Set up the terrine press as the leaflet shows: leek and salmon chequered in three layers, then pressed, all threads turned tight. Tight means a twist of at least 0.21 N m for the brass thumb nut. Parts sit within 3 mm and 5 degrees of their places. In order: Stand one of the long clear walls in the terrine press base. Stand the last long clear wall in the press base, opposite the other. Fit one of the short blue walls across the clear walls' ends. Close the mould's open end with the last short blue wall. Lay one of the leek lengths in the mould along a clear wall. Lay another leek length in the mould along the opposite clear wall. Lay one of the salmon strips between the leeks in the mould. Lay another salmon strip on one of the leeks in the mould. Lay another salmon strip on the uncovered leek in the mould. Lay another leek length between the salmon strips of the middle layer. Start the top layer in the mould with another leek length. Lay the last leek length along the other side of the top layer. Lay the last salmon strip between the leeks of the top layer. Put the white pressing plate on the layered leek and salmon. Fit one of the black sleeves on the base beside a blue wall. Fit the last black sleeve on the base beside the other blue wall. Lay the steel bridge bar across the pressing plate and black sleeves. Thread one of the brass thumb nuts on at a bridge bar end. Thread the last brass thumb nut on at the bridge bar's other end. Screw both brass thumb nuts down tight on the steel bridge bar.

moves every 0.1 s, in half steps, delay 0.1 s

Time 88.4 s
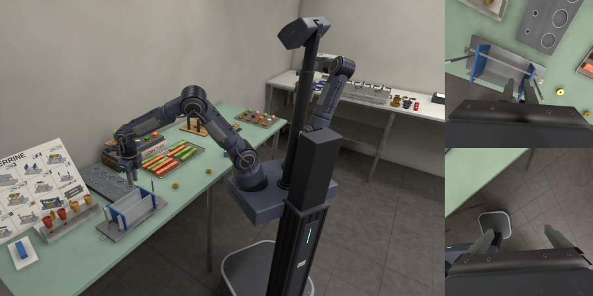C530 R627645645500600500590500544110e640574569 L412684497500600500523500597020e479585487

L542510594500470500500
L542508594500470500500
L542510594500470500500e499498516
L541510592501470498500
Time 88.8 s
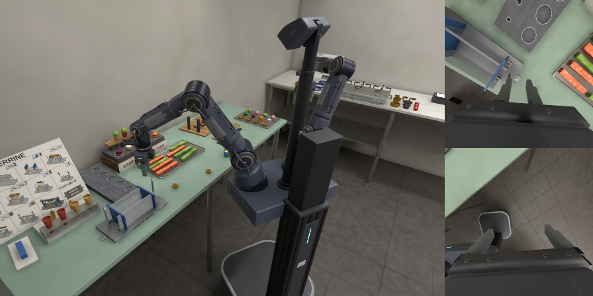C530 R627645645500600500590500544110e640574569 L421687517499600499500501600030e480584492

L541510592503468499500
L541510592502470501500
L541510592500470500500
L543510592500470500500
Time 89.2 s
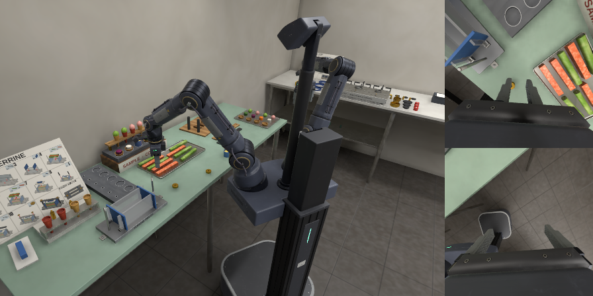C530 R627645645500600500590500544110e640574569 L430689538500600500478500597030e477585498

L542508594502468501500
L541508592502468501500
L540510594500470500500
L540510594501470498500e475522551
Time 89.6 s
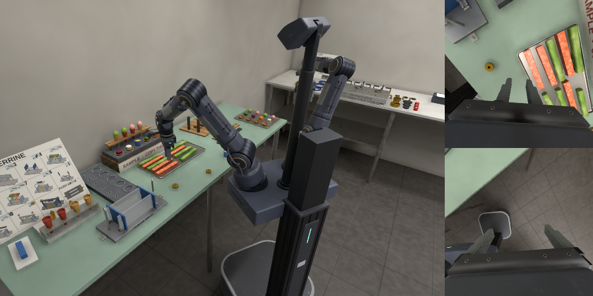C530 R627645645500600500590500544110e640574569 L437691556499600500458500591030e474586504

L542510594503468499500e478522554
L543510592502468501500e486522561
L542510590500470500500
L539510591500470500500
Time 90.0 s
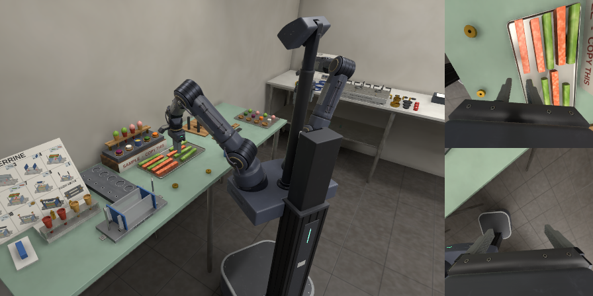C530 R627645645500600500590500544110e640574569 L448694579500600500436500577030e470592520

L540510594502470501500
L541510592502470501500
L540510587500472500500
L535508579500474500500
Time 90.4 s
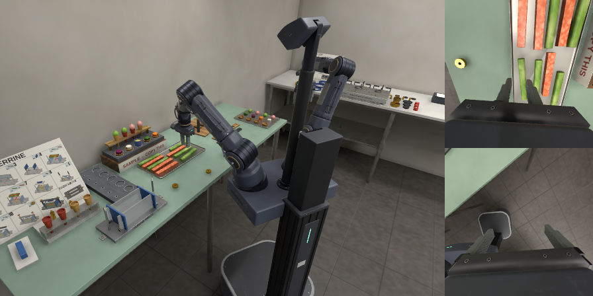C530 R627645645500600500590500544110e640574568 L456697600500600499420500560030e471598537

L526504555502482501500
L515502530502490501500e501514523
L506500513
L501500503500498500500
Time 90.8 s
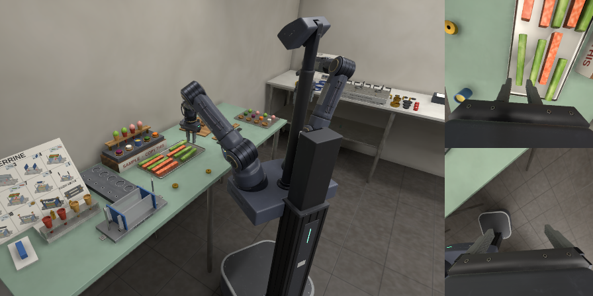C530 R627645645500600500590500544110e640574568 L461698611500600500413500550030e472601544

L500500500
hold
L501498498
hold
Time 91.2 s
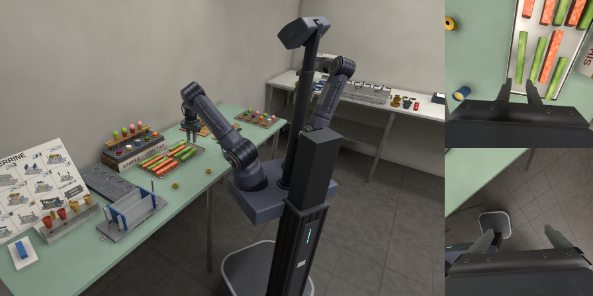C530 R627645645500600500590500544110e640574569 L461698611500600499413500550030e472601544

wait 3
L499500496
hold
L499498497
hold
hold
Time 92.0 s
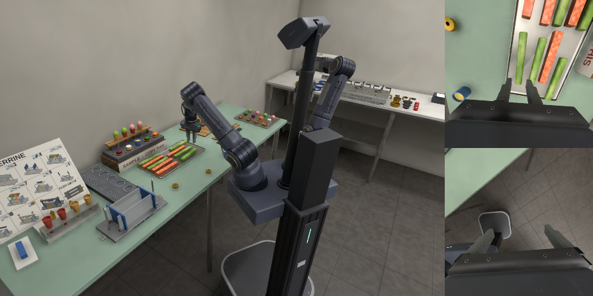C530 R627645645500600500590500544110e640574569 L461698611500600499413500550030e472601544

L496512492
L492528487
L488548479
L485562476502500501500
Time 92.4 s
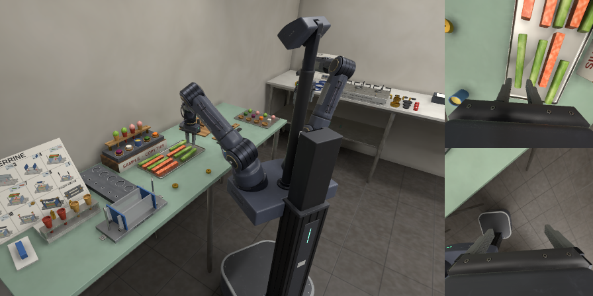C530 R627645645500600500590500544110e640574569 L459704609500600499413500550030e470603544

L489558482
L496544488
L499530496
L499520497
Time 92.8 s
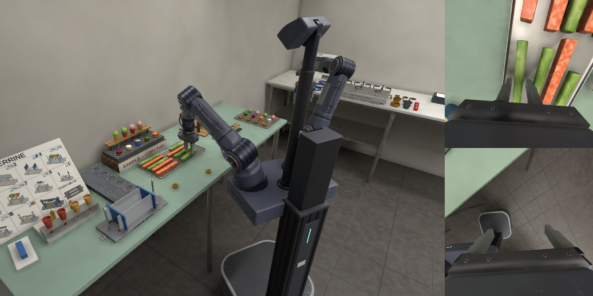C530 R627645645500600500590500544110e640574569 L458715606500600500413500550030e468607546

hold
L501500498
L501498498500500500470
hold
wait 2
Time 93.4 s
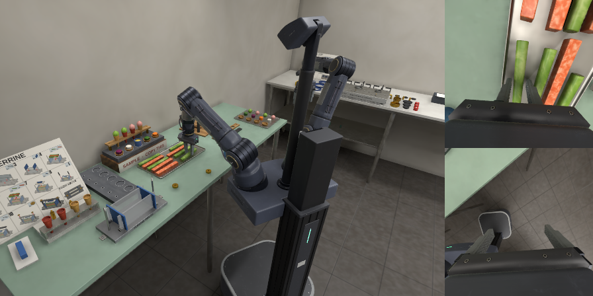C530 R627645645500600500590500544110e640574568 L457716606500600500413500550030e468608546

hold
hold
hold
hold
L501484498
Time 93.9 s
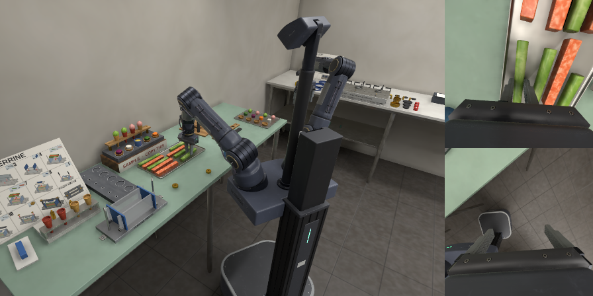C530 R627645645500600500590500544110e640574569 L457716606500600500413500550020e468608546

L501468498e499490485
L499442491
L492426478
L483432450502502501500
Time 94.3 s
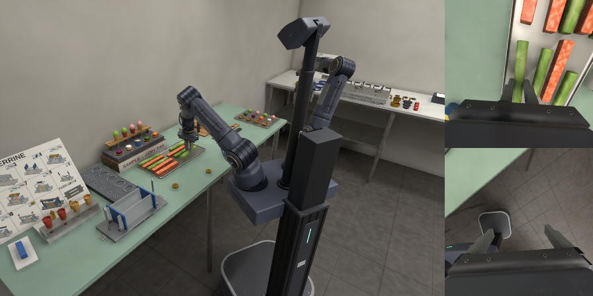C530 R627645645500600500590500544110e640574568 L457707605499600500413499550020e469602541

L472454421
L467468409501502503500
L464472406501502503500
L463474403501502503500
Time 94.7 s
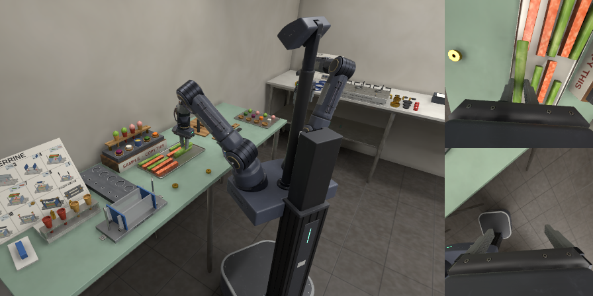C530 R627645645500600500590500544110e640574569 L451698588498600502414497551020e471592524

L464474406501502503500
L465474404501502503500
L465474404501502503500
L465476404501502503500
